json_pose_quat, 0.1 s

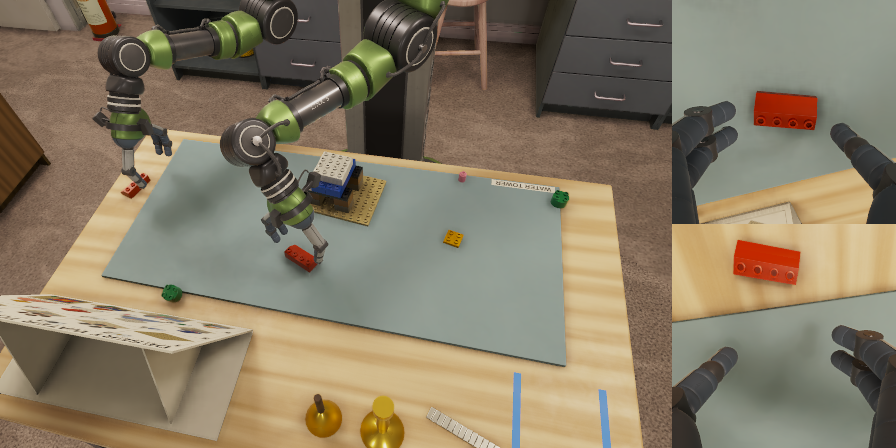R 462 -413 80, -2 1 -100, -100 4 2, 79, tips 0 -48 146, 12 47 147, -12 47 147. L 586 -47 62, 0 0 -100, 40 92 0, 79, tips 0 49 145, 12 -48 147, -12 -47 147. Base. Camera 1065 198 816, -57 -20 -80, -24 97 -6
{"right": {"position": [0.462, -0.413, 0.080], "rotation": [0.002, 0.695, -0.719, -0.012], "gripper": 0.079, "thumb": [0.000, -0.048, 0.146], "index": [0.012, 0.047, 0.147], "middle": [-0.012, 0.047, 0.147]}, "left": {"position": [0.586, -0.047, 0.062], "rotation": [0.001, 0.206, 0.979, -0.002], "gripper": 0.079, "thumb": [0.000, 0.049, 0.145], "index": [0.012, -0.048, 0.147], "middle": [-0.012, -0.047, 0.147]}, "base": [0.000, 0.000, 0.000]}

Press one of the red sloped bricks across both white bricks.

{"right": {"position": [0.469, -0.468, 0.062], "rotation": [0.001, 0.616, -0.788, -0.001], "thumb": [0.000, -0.049, 0.146], "index": [0.012, 0.048, 0.147]}, "left": {"position": [0.586, -0.047, 0.061], "gripper": 0.080, "index": [0.012, -0.047, 0.146]}}
